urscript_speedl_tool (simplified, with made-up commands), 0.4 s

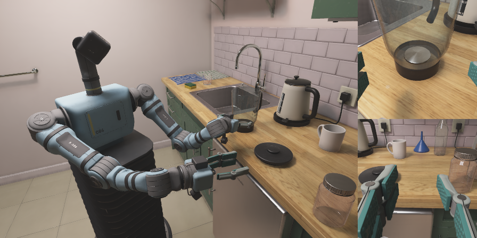R 139 393 489, 94 7 32, 32 0 -95, 51. L 245 457 894, 56 28 78, 81 0 -59, 120. Camera 545, -3 43 90, 100 7 0

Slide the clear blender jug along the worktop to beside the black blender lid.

right: speedl(in_tool([0.000, 0.000, 0.000, 0.00, 0.00, 0.00]), a=5)
right: rq_move(148)
left: speedl(in_tool([0.005, -0.001, 0.071, 0.01, -0.01, -0.01]), a=5)
left: rq_move(0)
